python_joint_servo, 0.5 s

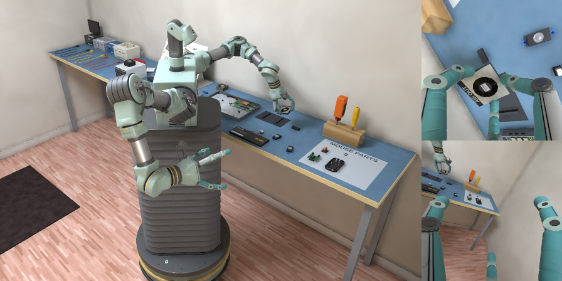R joints 32 136 -108 118 15 96 85, 177 -487 1100, 88 47 -8, 47 -88 -4, 142, tips 0 -82 147, 71 41 147, -71 41 147. L joints 100 43 -107 109 -131 82 -87, 558 206 933, 37 -1 -93, -65 -71 -26, 54, tips 0 24 143, 39 -17 146, -37 -15 146. Torso joints 346. Base. Camera 127 -1431 1788, 2 85 -53, 100 -3 -1
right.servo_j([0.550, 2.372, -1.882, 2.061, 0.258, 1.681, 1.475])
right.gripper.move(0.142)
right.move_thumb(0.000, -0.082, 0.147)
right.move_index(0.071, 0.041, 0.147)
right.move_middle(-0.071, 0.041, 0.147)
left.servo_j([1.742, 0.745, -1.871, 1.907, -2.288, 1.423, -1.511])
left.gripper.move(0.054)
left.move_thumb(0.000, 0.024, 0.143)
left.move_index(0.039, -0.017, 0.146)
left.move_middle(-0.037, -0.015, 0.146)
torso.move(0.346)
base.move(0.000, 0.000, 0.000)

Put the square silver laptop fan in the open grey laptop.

right.servo_j([0.548, 2.371, -1.880, 2.061, 0.260, 1.680, 1.476])
left.servo_j([1.741, 0.743, -1.870, 1.904, -2.287, 1.423, -1.512])
left.gripper.move(0.039)
left.move_thumb(0.000, 0.019, 0.141)
left.move_index(0.007, -0.009, 0.136)
left.move_middle(-0.005, -0.009, 0.136)
base.move(-0.111, 0.115, 0.001)
